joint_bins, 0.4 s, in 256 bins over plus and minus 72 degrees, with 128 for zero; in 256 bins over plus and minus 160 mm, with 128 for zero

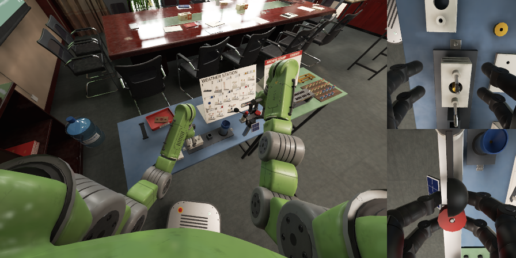R joints 10 20 73 19 121 147 81, 596 -288 273, -1 0 -100, 86 51 -1, 16, tips 18 -15 145, 18 17 145, -18 17 145, -18 -16 145. L joints -16 -1 37 79 116 153 -18, 487 80 120, 0 -1 -100, 86 50 0, 72, tips 18 44 146, 18 -43 146, -18 -43 146, -18 43 146. Torso joints 753. Base. Camera 107 5 808, 56 6 -83, 10 -99 0

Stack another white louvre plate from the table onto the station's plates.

128 129 127 128 128 128 128 4 128 128 128 128 128 128 128 128 128 128 128 128 142 107 120 150 141 112 127 146 128 128 128 128 128 128 128 128 128 128 128 128 128 128 128 128
